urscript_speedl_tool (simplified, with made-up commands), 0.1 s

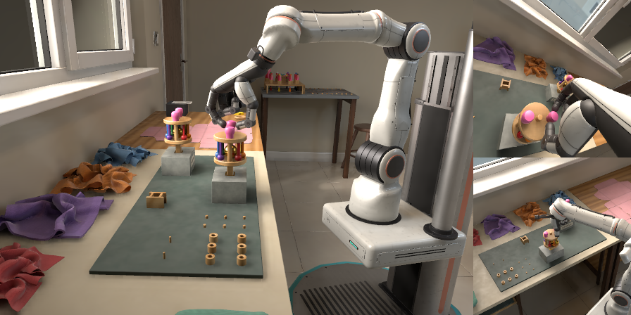R -10 222 968, 2 100 1, -85 1 53, 17, tips 24 39 154, 25 92 156, 9 63 93, -15 59 82, -31 58 74. Base. Camera 410, 0 30 95, 100 -1 0

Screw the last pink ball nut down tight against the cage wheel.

speedl(in_tool([0.000, 0.000, 0.000, 0.01, 0.00, -1.35]), a=5)
rq_move(220)
set_thumb([0.000, 0.000, 0.000])
set_index([0.000, 0.000, 0.000])
set_middle([-0.005, -0.001, 0.025])
set_ring([0.001, -0.013, 0.031])
set_little([0.005, -0.012, 0.025])
set_base([0.000, 0.000, 0.00])
